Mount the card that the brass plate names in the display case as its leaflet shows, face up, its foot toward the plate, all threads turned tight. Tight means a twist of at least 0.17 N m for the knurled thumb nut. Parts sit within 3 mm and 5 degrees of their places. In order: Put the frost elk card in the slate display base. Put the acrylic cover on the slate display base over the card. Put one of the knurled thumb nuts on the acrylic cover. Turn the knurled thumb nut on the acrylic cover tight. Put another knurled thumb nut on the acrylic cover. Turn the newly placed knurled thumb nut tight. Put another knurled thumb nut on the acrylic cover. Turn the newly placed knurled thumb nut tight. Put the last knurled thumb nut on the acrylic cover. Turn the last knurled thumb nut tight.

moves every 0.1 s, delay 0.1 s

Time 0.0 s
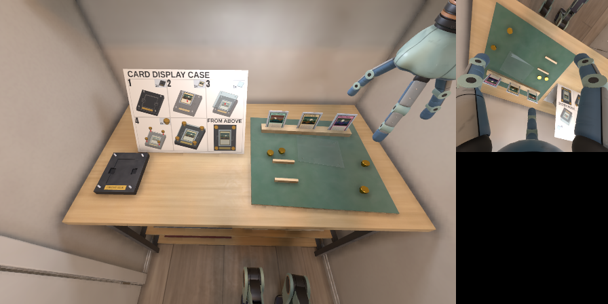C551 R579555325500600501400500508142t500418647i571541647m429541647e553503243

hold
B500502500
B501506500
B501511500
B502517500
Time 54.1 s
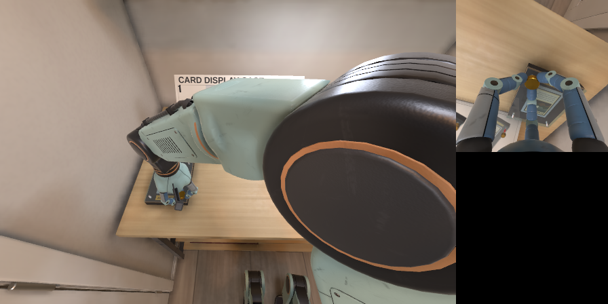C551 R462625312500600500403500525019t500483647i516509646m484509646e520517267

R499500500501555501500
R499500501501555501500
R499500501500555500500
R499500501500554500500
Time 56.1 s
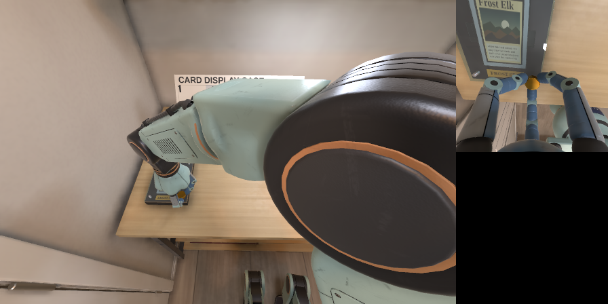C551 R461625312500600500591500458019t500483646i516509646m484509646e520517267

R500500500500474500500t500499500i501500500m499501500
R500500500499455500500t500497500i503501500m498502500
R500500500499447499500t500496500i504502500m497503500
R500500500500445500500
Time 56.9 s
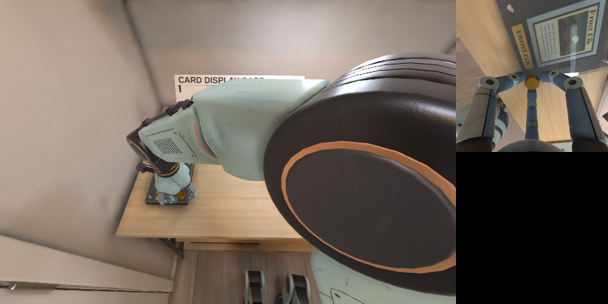C551 R461625312500600500564500577030t500478646i520512647m480511647e520517267

R500500500500444500500
R500500500500445500500
R500500500499446500500
R500500500499446500500
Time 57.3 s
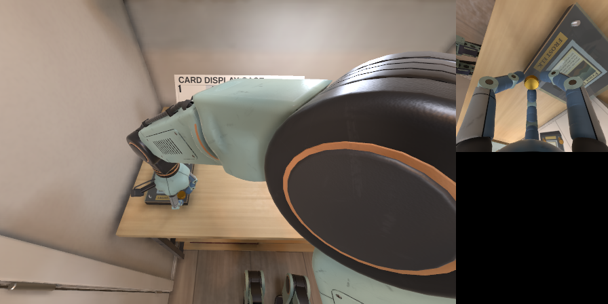C551 R461625312500600501484499599030t500477646i520512647m480511647e521517267

R500500500499445500500
R500500500499444500500
R500500500500445500500
R500500500500446500500
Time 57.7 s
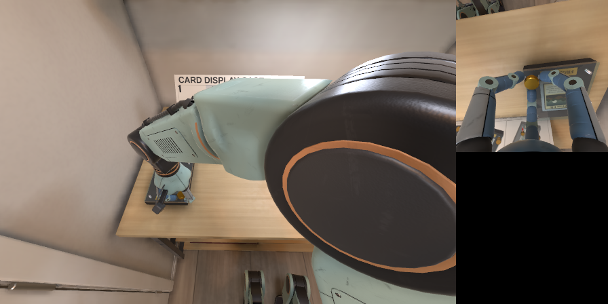C551 R461625312500600500416500554030t500477646i520512647m480511647e521517267

R500500500500445500500
R500500500499445500500
R500500500499445499500
R500500500500445500500
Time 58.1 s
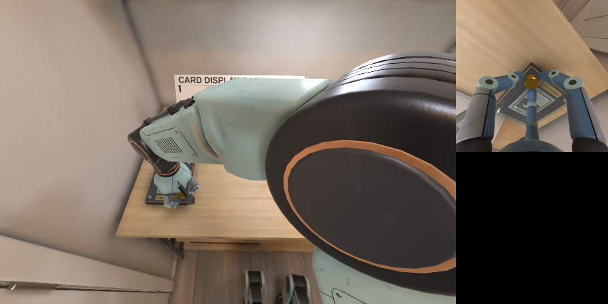C551 R461625312500600500403500474030t500477646i520512647m480511647e521517267

R500500500500444500500
R500500500500445500500
R500500500499445500500
R500500500499445500500
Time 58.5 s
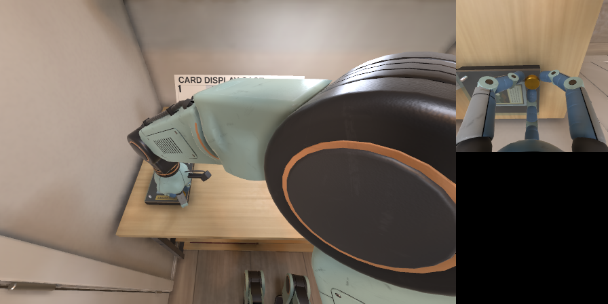C551 R461625312500600500456500410030t500477646i520512647m480511647e521517267

R500500500500445500500
R500500500500445500500
R500500500500445500500
R500500500500449500500
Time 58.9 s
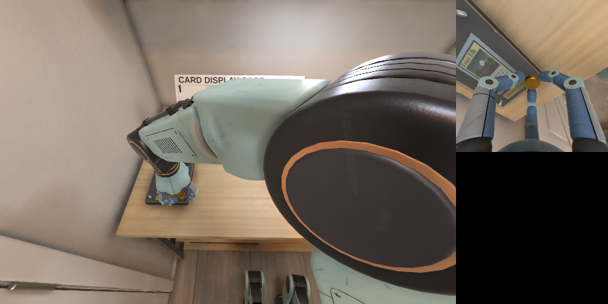C551 R461625312500600500538500407030t500477646i520512647m480511647e520517267

R500500500500468500500
hold
hold
hold
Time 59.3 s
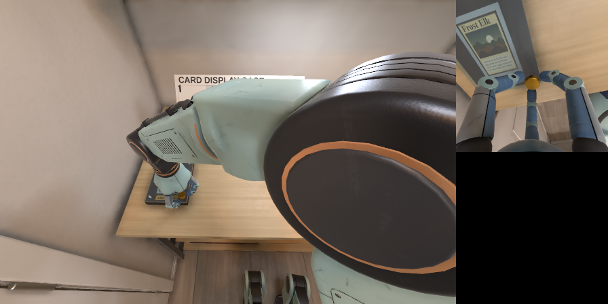C551 R461625312500600501570500429030t500477646i520512647m480511647e520517267

R500500500500502500500t500510500i491495500m505498500
R500500500499507500500
R500500500500525500500t500505500i495497500m505497500
R500500500500545500500t500499500i500500499m505497500
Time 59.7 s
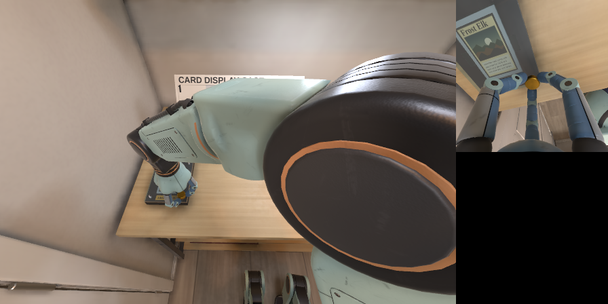C551 R461625312500600500563500422021t500482648i516509648m483510647e520517267

R500501499500554500500t500505497i493496496m505496497
R500501500501555500500t500510496i487494494m509494495
R500500500501554500500t500513494i484492492m512492492
R500500500501554500500
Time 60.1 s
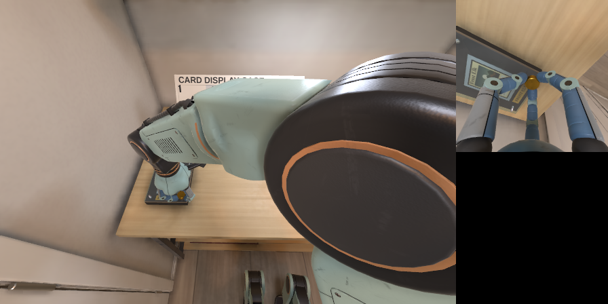C551 R462625312500600500486500401020t500483647i516508647m485510647e521517267

R499500500500555500500t500512495
R499500500500555500500i485493493m511492494
R499500500501555500500
R499500500501556500500
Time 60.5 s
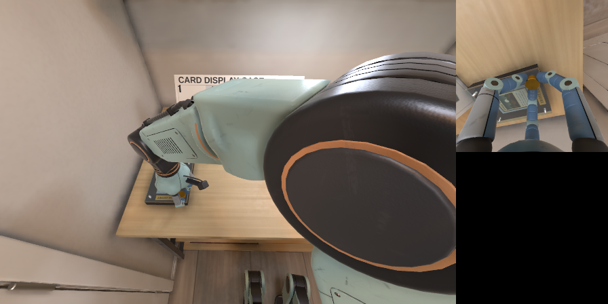C551 R461625312500600500418500443019t500483647i516508647m485510646e520517267

R499500500501555500500
R499500500501555500500
R499500500501555501500
R500500500500555501500
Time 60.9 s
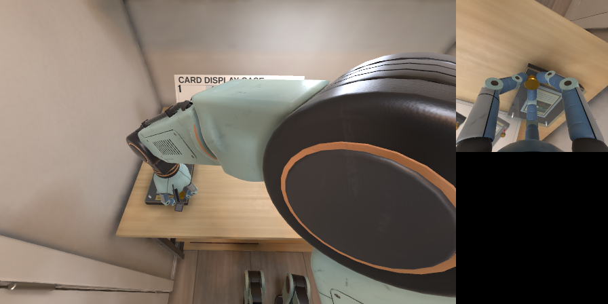C551 R461625312501600501403500525019t500483647i515508647m484509646e520517267

R500500501500554500500
R499500501501556500500
R499500500501556500500
R500500501501555500500
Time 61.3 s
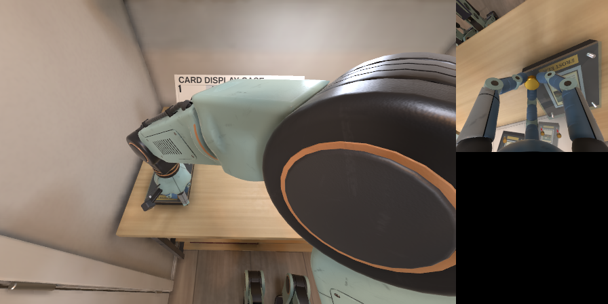C551 R461625312501600501454500589019t500483647i515508647m484509647e520517267

R500500501501555500500
R500500500501555500500
R500500501501555500500m512491493
R500500501501555500500
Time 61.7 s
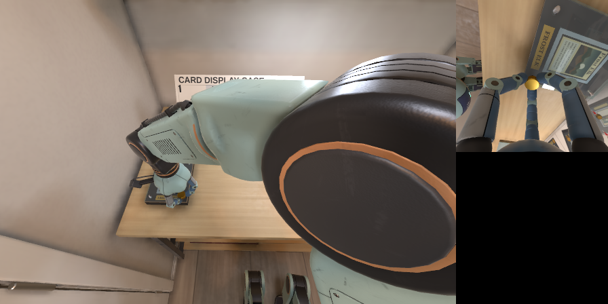C551 R461625312501600500535499594019t500483647i515509647m484509647e520517267

R500500500501555500500
R500500500501556500500
R500500500500556500500
R500500500500554500500
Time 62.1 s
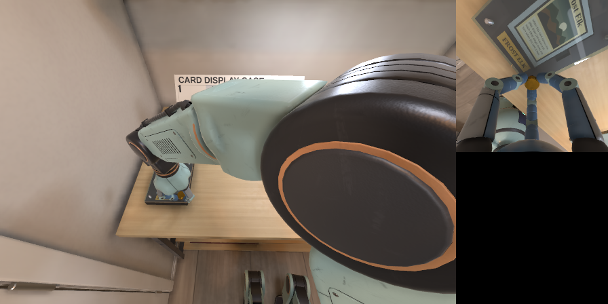C551 R461625312501600500593499536019t500483647i515509647m484509647e520517267

R500500500501554500500
R500500499501551500500
R500500499500531500500
R500500500500510500500
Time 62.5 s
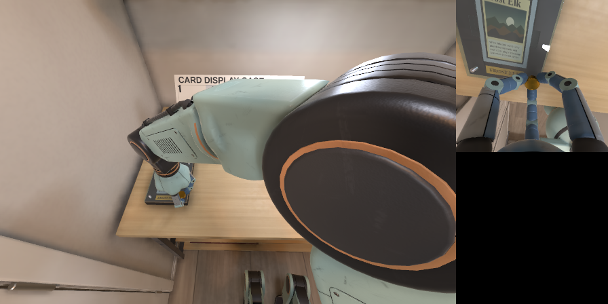C551 R461625312500600500592500461019t500483647i515509647m484509647e520517267

hold
R500500499500500500500t500508496i490495495m509494495
hold
Rt500507497i493496497m507495497
R500500499500498500500t500502499i497498499m502498499
R500500499500493500500t500499500i501500500m499500500
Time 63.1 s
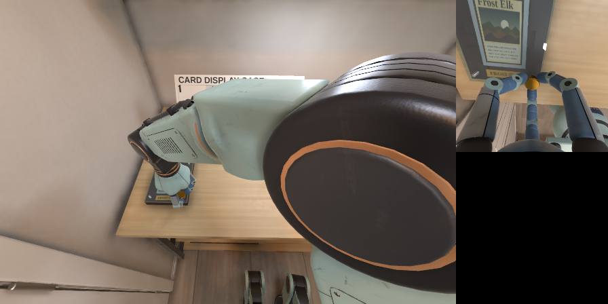C551 R461625312500600500591500458020t500483647i516509647m484509647e520517267

R500500500500475500500t500497500i502501500m497501500
R499500500500455500500t500495500i504502500m496503500
R500500500500446500500t500494499i505503499m495504499
R500500500500446500500t500496500i503502499m498502500
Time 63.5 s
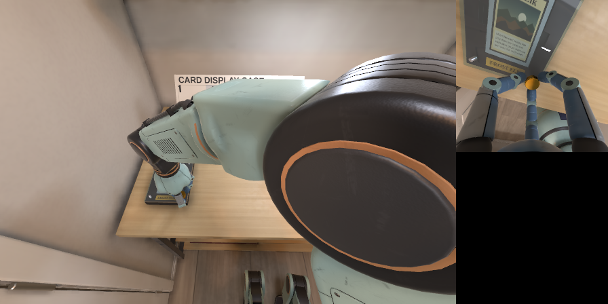C551 R461625312500600500600500494026t500479647i518510647m481510647e520517267

R500500500499445500500t500499500
R500500500499445500500
R500500500500445500500m501499500
R500500500500445500500i500499500
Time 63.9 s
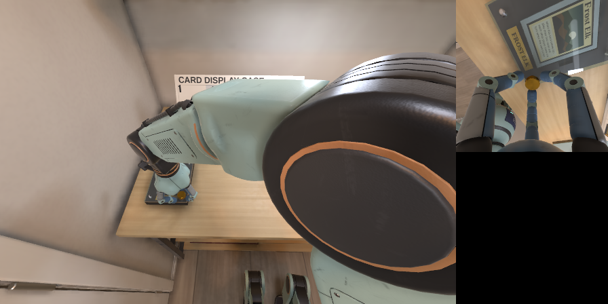C551 R461625312500600500571500570032t500476647i521512646m479512647e520517267

R500500500499445500500
R500500500499445500500
R500500500500445500500i499500500
R500500500500445500500
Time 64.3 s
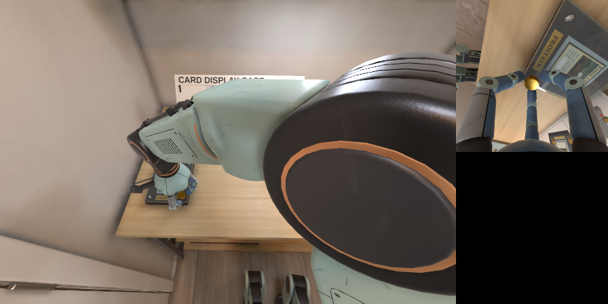C551 R461625312500600500496500600031t500476647i521511646m479512647e520517267

R500500500499445500500
R500500500499445499500
R500500500500444500500
R500500500500445500500
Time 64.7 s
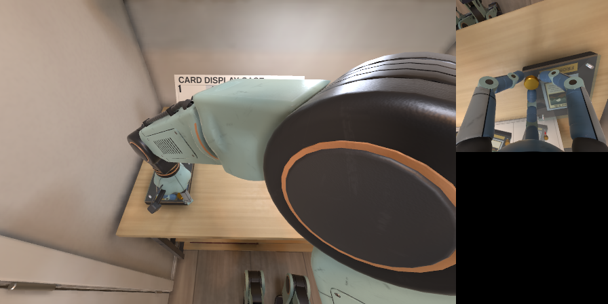C551 R461625312500600500423500563031t500476647i520512646m479512647e520517267

R501500500500446500500
R500500500499445500500
R500499500499445500500
R500500500500445500500
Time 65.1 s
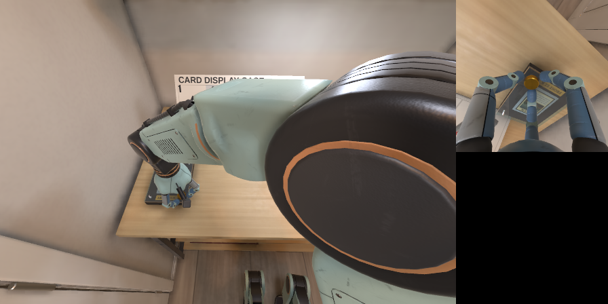C551 R461625312500600500401500484031t500476647i520512646m479511647e521517267

R500500500500445500500
R500500500500446499500
R500500500500445500500
R500500500499445500500
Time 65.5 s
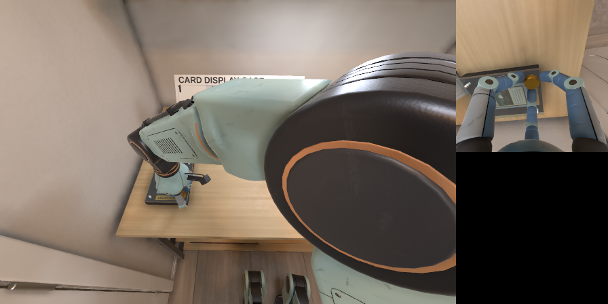C551 R461625312500600500446500416031t500476647i520512646m479511647e520517267

R500500500499445500500
R500500500500445500500
R500499500500445500500
R500499500500449500500
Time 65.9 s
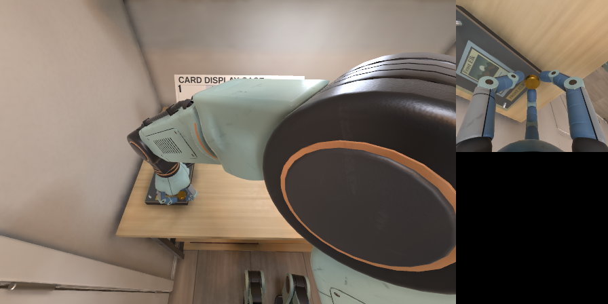C551 R461625312500600500527500404031t500476647i520512646m479511647e520517267

R500500500500469500500
R500500500500490500500
R500500500500498500500
hold
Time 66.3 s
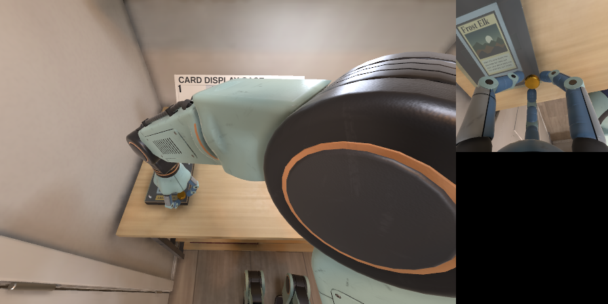C551 R461625312500600500569500428031t500476647i520512646m479511647e520517267

hold
R500500500500502500500t500507500i495497500m505497500
R500500500500507500500t500503499i497498499m503498499
R500500500500526500500t500510496i488493494m513493494
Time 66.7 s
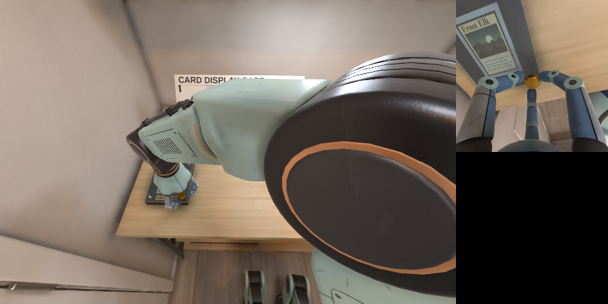C551 R461625312500600500569500427029t500478647i519511647m480511647e520517267

R500501500500546500500t500505500i500500501m505498500
R500500500500555500500t500500501i499500500m500500501
R500500500501556500500t500508496i488494494m510494495
R500501500501556500500t500517490i476487485m521487486
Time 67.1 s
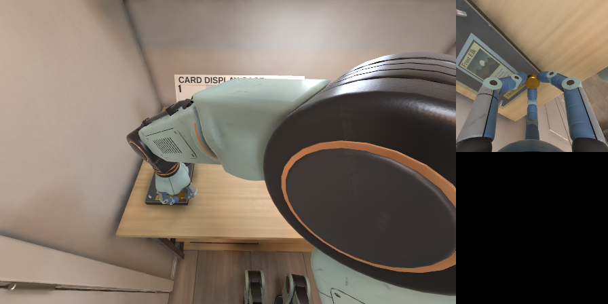C551 R461624312500600500516500401022t500481647i518510647m485510647e520517267

R500500500500556500500t500522487i473485481m526483481
R500500500500557500500i474486482m524484482
R500500500501556500500i474487483
R500499500501556500500
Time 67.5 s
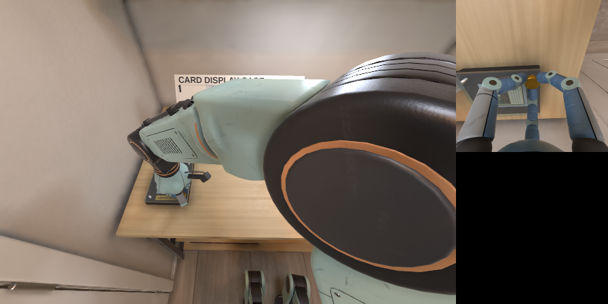C551 R461625312500600500436500423018t500483646i516508645m486509645e520517267

R500499500500556500500
R500500500500556500500
R500500499501556500500
R499499499501557500500
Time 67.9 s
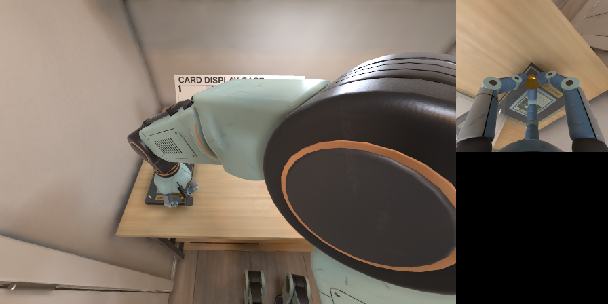C551 R461625312500600500400500497018t500483646i515508645m486509645e520517267

R499500500500557500500
R500500500500556500500m524483482
R500499499501555500500
R499500499501552500500
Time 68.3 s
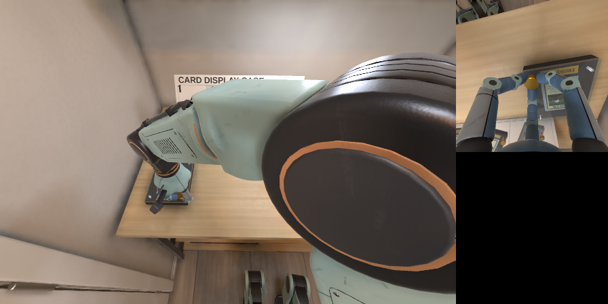C551 R461625312500600500433500574018t500483646i515508645m486509645e520517267

R499500500501547500500
R499499500500542500500
R499500500500537501500
R499500500501530500500i473491483m522481482
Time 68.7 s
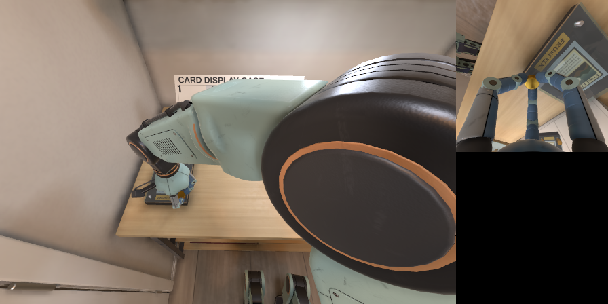C551 R461625312501600500499500600018t500483645i517506645m487510645e520517267

R499499500501526500500
R499500500500518500500i470493483m519478482
R500500500500511500500
R500499500500509500500i471495484m518475482
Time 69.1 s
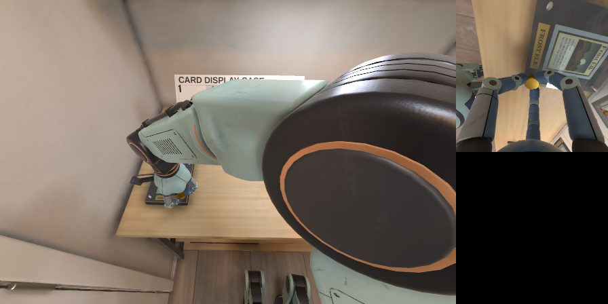C551 R461625311501600500536500593018t500483645i517504645m489512645e520517267

R500499500500509500500
R500500500500500500500i470497484m517473482
hold
hold
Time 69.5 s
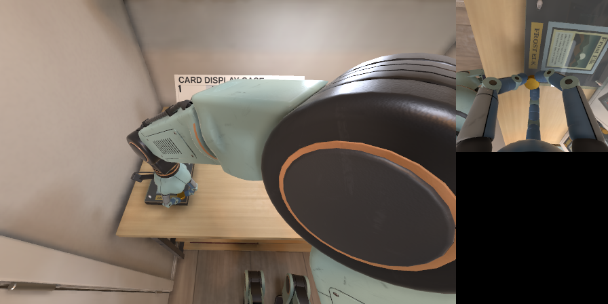C551 R461625312501600500543500590018t500483645i517504645m489512645e520517267

Rt501520488i470498484m517472481
hold
Rt501519489i471497485m517473481
Rt500510496i487496495m510487493
R500499500t500500501i500500501m501500500
R500494500t500498500i502501500m498501500
R500486500t500496500i503503500m496502500
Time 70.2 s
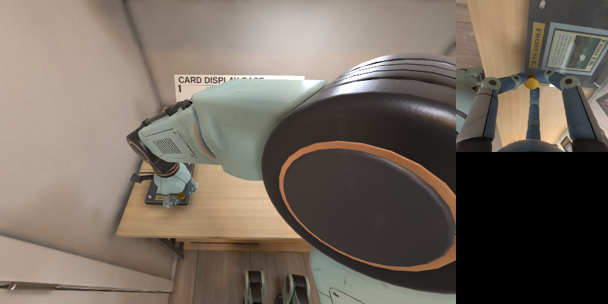C551 R461625312501600500542500591021t500481646i518504646m488514646e520517267

R508477502500496500500t500488500i509508500m487504500
R519470505500490500500t500487501i510510501m486504501
R535475510500485500500
R549487515499482500500i504505501m494501501
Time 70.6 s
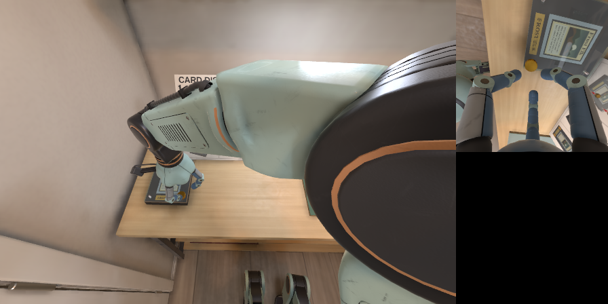C551 R467614313500600501532499595043t500469647i526512646m476517646e525514264

R557497518499481500500m497500500
R559499518500480499500
R559499518500480499500i500501500
R559499518499480499500
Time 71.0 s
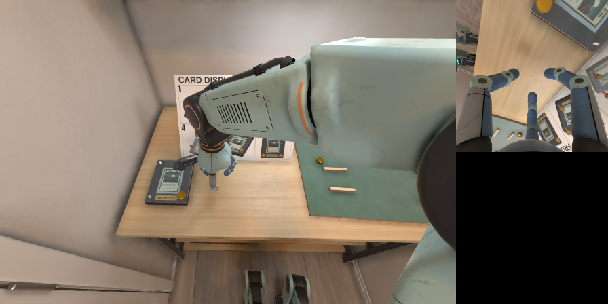C551 R492612321500600500503500600049t500467647i529516647m472517646e537509260

R560500518500480499500
R560500518500480500500
R559500518500480500500
R559500518500480499500
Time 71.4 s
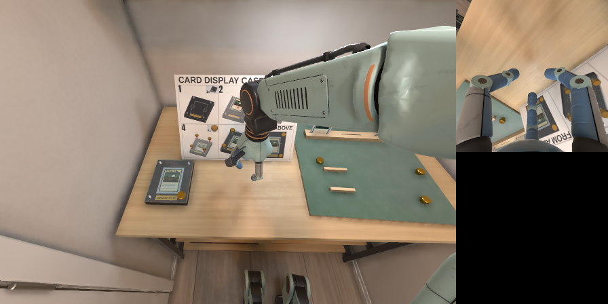C551 R518612329499600500472500596050t500467647i528516647m472517646e545507258

R560501519500480499500
R559501519500480499500
R560501519500480499500
R560502519500480499500
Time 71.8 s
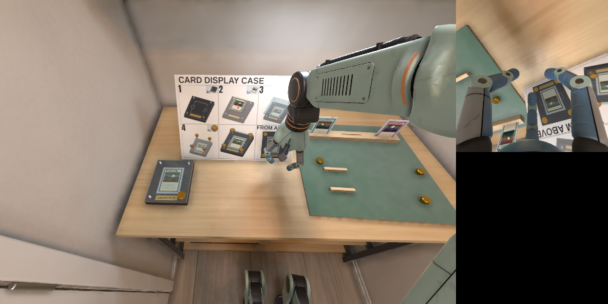C551 R545612337499600500444500583050t500467647i528516647m472517646e550508261

R560502518500480499500
R560503518500480499500
R555509517501481499500
R547519515501482499500
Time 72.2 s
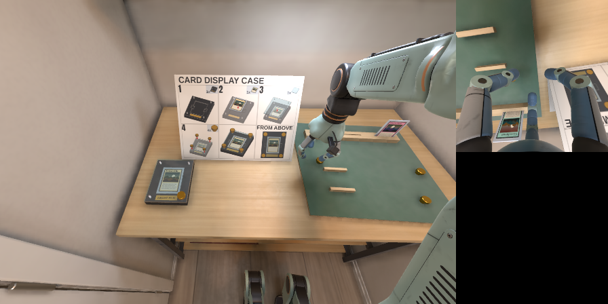C551 R571613345499600499422500563050t500467647i528516647m472517646e556512268

R534524511500485499500
R518523506500490499500
R507515503501494499500
R501506501
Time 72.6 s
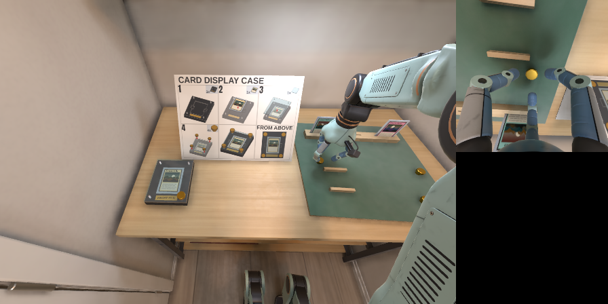C551 R583622349500600500411500546050t500467647i528516647m472517646e562518276

hold
hold
R500502500t500502500i499500500m500499500
R500508501t500503499i496498499m503498499
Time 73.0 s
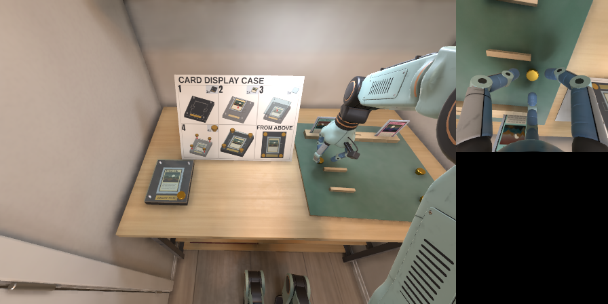C551 R583623349500600500411500545050t500467647i528516647m472517646e562518276

R499514502t500510497i487493496m512493496
R499516501t500503499i496498499m503498499
R500515500t500509497i490494496m510494497
R500509500t500496501i506503502m496502502
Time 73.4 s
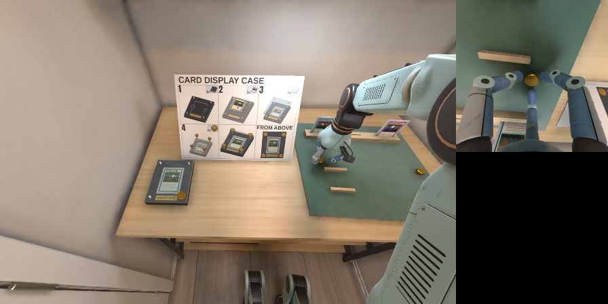C551 R583629350500600500411500545034t500474645i521512645m478513644e563520279

Rt500496502
Ri507504503
Rm497502501
Rt500505500i496498500m504498501
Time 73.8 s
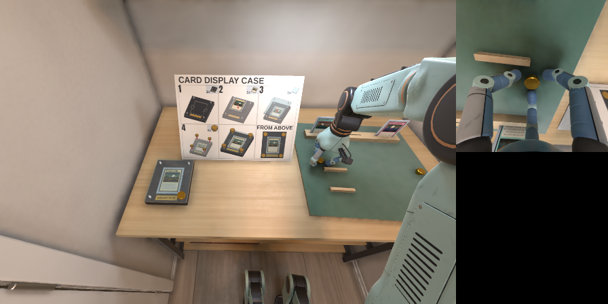C551 R583630350500600500411500545042t500471647i525515646m475514646e563520280

Rt500512500i490494500m509495501
Rt500512500i490494500m510494500
Rt500511500i490494500m511494500
Rt500503499i496498498m505497498
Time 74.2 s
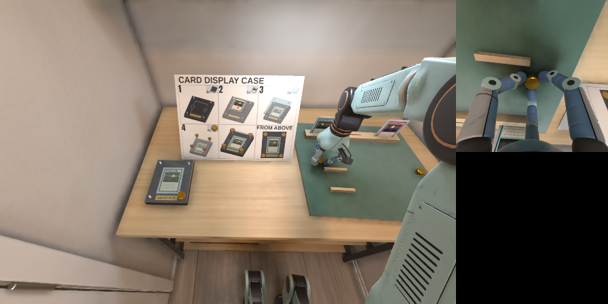C551 R583630350500600500411500545023t500481647i518510647m483510647e563520280

Rt500505497i493496496m506496496
R500500500499500500500t500506496i491495495m508495495
R500493500i492495496m507496496
R499483500500499500500
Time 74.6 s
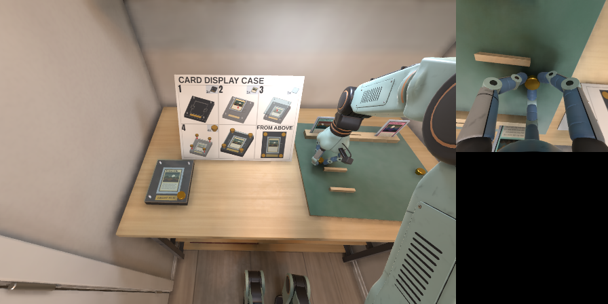C551 R583630350500600499411500545020t500482646i516510646m485509646e563521280

R492471498500491500500
R481466495500482500500
R464476491500476500500
R450491487499472501500
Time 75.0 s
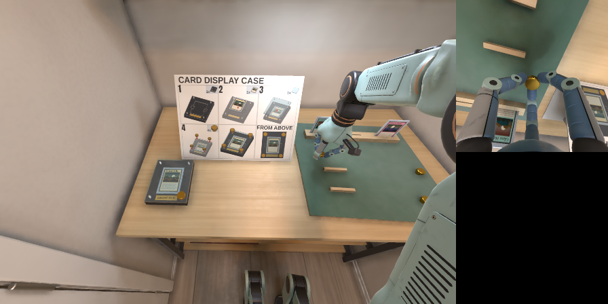C551 R577618348501600500404501528020t500482646i516510646m485509646e560516274

R443498486499470501500
R442499487500471500500t500507497i491493495m509496496
R441499489500471500500t500508496i490492494m510495495
R443499491499471501500t500509496i489492494
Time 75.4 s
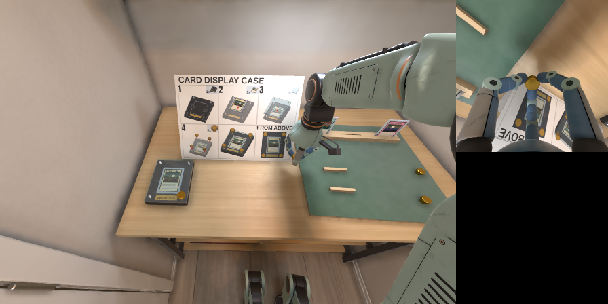C551 R552617342501600500401501484020t500482646i516509646m485509646e553511267

R442499492499471501500i489493494
R441500493500471501500
R441500494500471501500
R442500496499471501500
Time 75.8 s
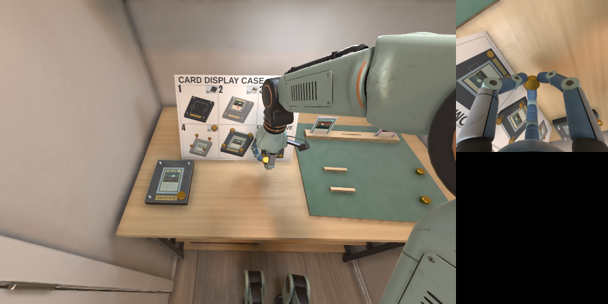C551 R526616339501600500418501442020t500482646i516509646m485509646e546511266

R441500498499470501500
R441500499500471501500
R441501500500472501500
R441501502500471501500
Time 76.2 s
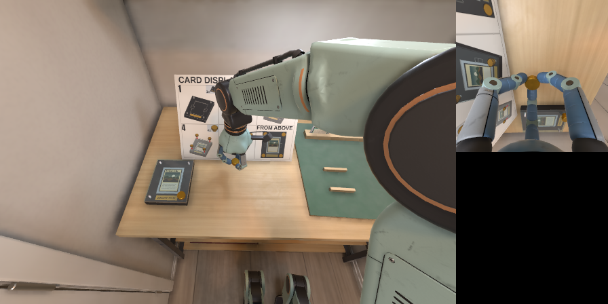C551 R500616337502600500452501412020t500482646i516509646m485509646e538513269

R441501504499471501500
R441501505499471501500
R442501507500471501500
R441502508500471501500
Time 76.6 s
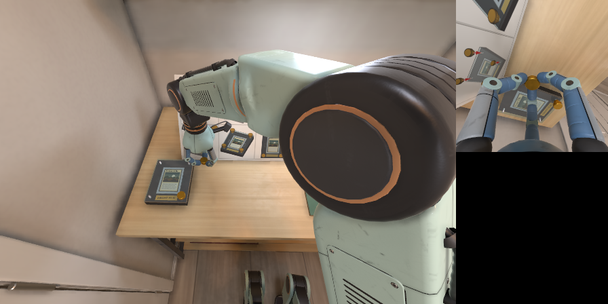C551 R474616339502600500494500400020t500482646i516509646m485509646e526520275

R441502509500471501500
R442503511500471501500
R446505511500473501500
R452509509500476501500
